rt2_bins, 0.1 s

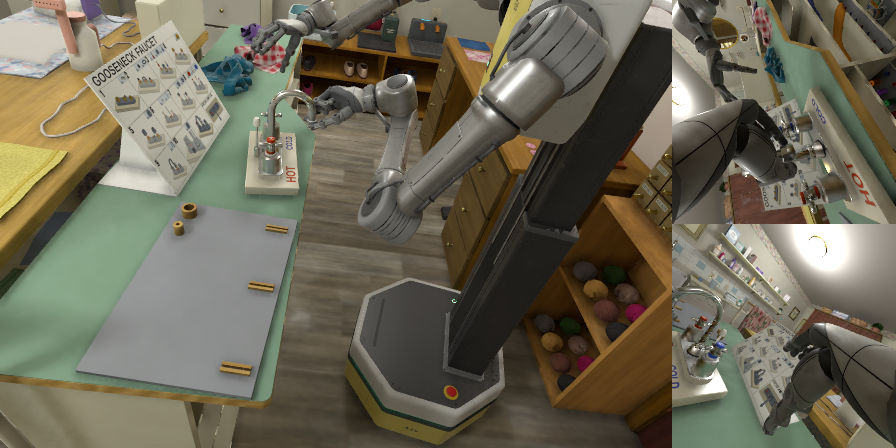R 698 -210 1032, 27 55 -79, 35 70 62, 104, tips 9 -10 133, 25 112 135, 6 113 135, -11 113 131. L 511 -1 978, 68 57 -47, -64 77 0, 17, tips 15 -27 134, 16 -72 135, 7 -48 68, -11 -47 61. Base. Camera 273 934 1479, 11 -75 -66, -96 -25 12

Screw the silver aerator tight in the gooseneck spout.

0 128 128 128 128 128 128 0 128 128 128 128 128 128 128 128 128 128 128 128 127 128 128 128 128 91 200 129 127 128 128 128 128 128 128 129 128 128 129 128 128 128
